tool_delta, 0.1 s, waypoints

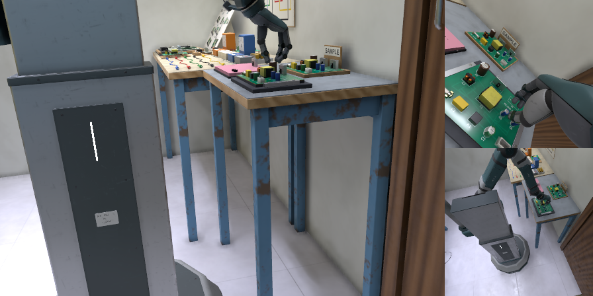R 136 112 1128, -1 100 1, 96 1 28, 16, tips 15 31 124, 24 62 125, 6 62 125. Base. Camera 993, -2 31 95, 100 6 0

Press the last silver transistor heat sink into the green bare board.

R498500500499500500501t500500499i500500500m500500500 B506500500
